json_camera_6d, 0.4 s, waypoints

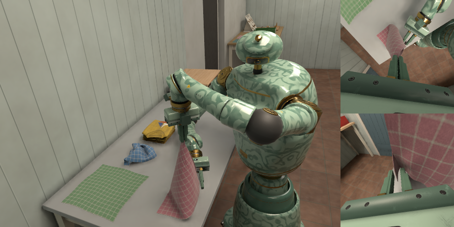R 116 293 1030, 6 76 -64, -100 10 2, 17. L 46 87 904, 8 88 47, 95 -21 24, 2. Base. Camera 1558, -9 -90 -43
{"right": {"position": [0.116, 0.293, 1.030], "rotation": [-0.078, -0.640, -0.764, -0.995, 0.096, 0.021], "gripper": 0.017}, "left": {"position": [0.046, 0.087, 0.904], "rotation": [-0.311, -0.429, 0.848, 0.947, -0.213, 0.240], "gripper": 0.002}, "base": [0.000, 0.000, 0.000]}

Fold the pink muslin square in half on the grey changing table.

{"right": {"position": [0.116, 0.293, 1.030], "rotation": [-0.079, -0.640, -0.764, -0.995, 0.097, 0.022], "gripper": 0.000}, "left": {"position": [0.045, 0.087, 0.904], "rotation": [-0.311, -0.429, 0.848, 0.947, -0.213, 0.240], "gripper": 0.005}, "base": [0.000, 0.000, 0.000]}
